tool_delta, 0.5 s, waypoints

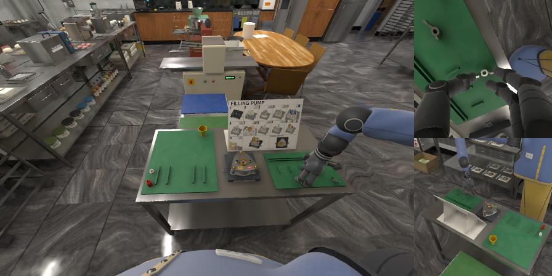R 470 671 361, 0 100 0, -51 0 -86, 25, tips 0 -25 176, 15 29 179, -15 16 176. Base. Camera 718, 0 73 68, 100 1 0

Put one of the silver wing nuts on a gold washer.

R500501488500500500485t500509498i500486496m500499500 B500500500
